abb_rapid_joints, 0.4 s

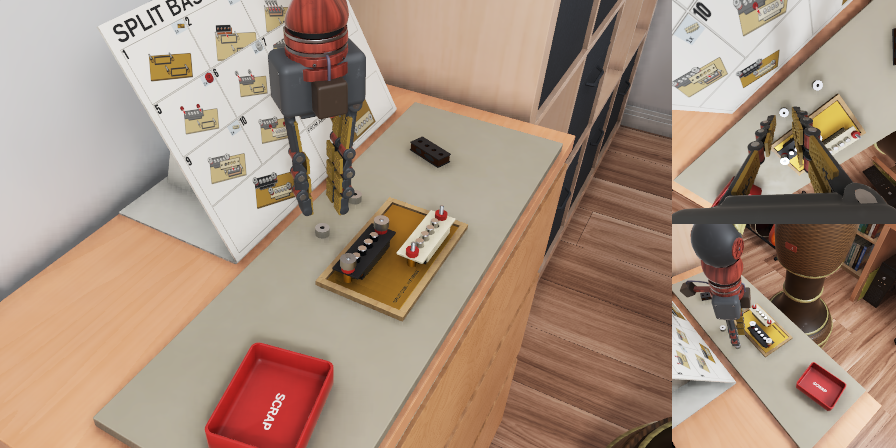R joints -15 43 24 65 1 48 -116, 716 188 856, -2 0 -100, -76 -65 1, 26. Torso joints 245. Camera 481 785 1335, 26 -73 -63, -94 -34 0
MoveAbsJ [-15.1,43.1,24.4,65.1,0.5,48.0,-116.0], vmax, fine, tool0;
g_MoveTo 26.1;
Set_torso [244.8];

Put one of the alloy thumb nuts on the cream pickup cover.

MoveAbsJ [-15.1,44.5,25.2,64.7,0.5,45.7,-115.7], vmax, fine, tool0;
